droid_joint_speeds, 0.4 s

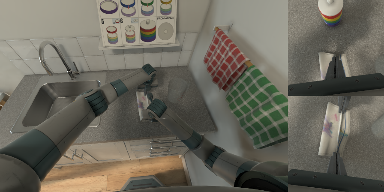R joints 17 15 -43 115 11 -102 44, 510 -87 933, 32 2 -95, 5 -100 0, 3. L joints 58 -5 -72 52 42 -78 58, 713 -74 933, 21 2 -98, 7 -100 -1, 3. Torso joints 943. Base. Head -5 52. Camera 131 -8 1661, 61 -5 -79, -9 -100 0

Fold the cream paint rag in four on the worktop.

[0.01, 0.00, 0.01, 0.05, 0.01, -0.06, 0.00, 0.71, 0.02, 0.01, 0.02, 0.05, 0.02, -0.06, 0.01, 0.73, 0.000, 0.000, 0.000, 0.000, 0.00, 0.00]
